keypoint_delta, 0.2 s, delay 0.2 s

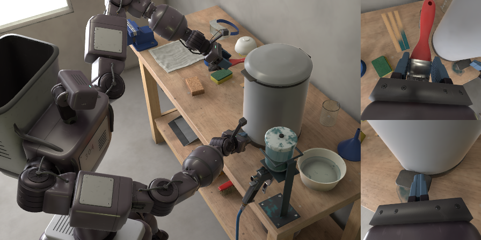R 162 1245 1168, 57 47 68, 76 0 -65, 0. L 119 1081 1470, 75 66 -2, -4 2 -100, 50. Camera 1313, -5 69 72, 100 8 0

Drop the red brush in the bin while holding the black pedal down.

R500501500 L498479499506491503510490482
